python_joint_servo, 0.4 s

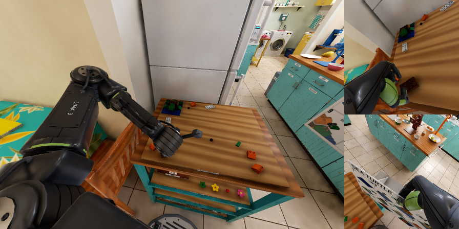R joints 134 52 -87 46 -104 112 -128, 477 -503 1289, 7 41 -91, 54 -78 -32, 0, tips 14 40 125, 18 53 126, 4 53 125, -13 50 121, -27 51 109. L joints 104 36 -115 140 62 -101 144, 356 171 904, 0 -1 -100, -76 -65 0, 15, tips 17 -25 107, 18 -68 108, 7 -43 74, -10 -40 66, -21 -39 59. Torso joints 384. Base. Head 24 41. Camera 100 31 1360, 69 30 -66, 40 -92 0
right.servo_j([2.334, 0.904, -1.512, 0.800, -1.808, 1.962, -2.237])
right.gripper.move(0.000)
right.move_thumb(0.014, 0.040, 0.125)
right.move_index(0.018, 0.053, 0.126)
right.move_middle(0.004, 0.053, 0.125)
right.move_ring(-0.013, 0.050, 0.121)
right.move_little(-0.027, 0.051, 0.109)
left.servo_j([1.809, 0.633, -2.001, 2.437, 1.085, -1.758, 2.517])
left.gripper.move(0.015)
left.move_thumb(0.017, -0.025, 0.107)
left.move_index(0.018, -0.068, 0.108)
left.move_middle(0.007, -0.043, 0.074)
left.move_ring(-0.010, -0.040, 0.066)
left.move_little(-0.021, -0.039, 0.059)
torso.move(0.384)
base.move(0.000, 0.000, 0.000)
head.move(0.410, 0.721)

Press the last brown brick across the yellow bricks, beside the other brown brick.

right.servo_j([2.335, 0.902, -1.512, 0.796, -1.809, 1.963, -2.238])
right.move_thumb(0.017, 0.059, 0.117)
right.move_index(0.019, 0.038, 0.120)
right.move_middle(0.005, 0.050, 0.124)
right.move_ring(-0.013, 0.048, 0.121)
left.servo_j([1.738, 0.615, -2.049, 2.414, 0.995, -1.745, 2.546])
left.gripper.move(0.016)
base.move(0.000, 0.000, -0.001)
